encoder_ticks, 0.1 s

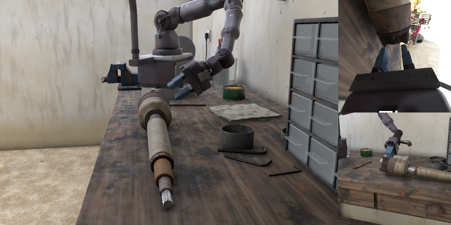R joints 8 74 -47 91 -9 53 25, 200 -364 978, -75 -42 -52, -41 -34 85, 31. Camera 626 -1290 1169, -42 87 -25, 90 43 -2
2135,2885,1510,3086,1950,2653,2330,31

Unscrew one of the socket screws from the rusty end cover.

2139,2888,1509,3088,1949,2645,2329,17
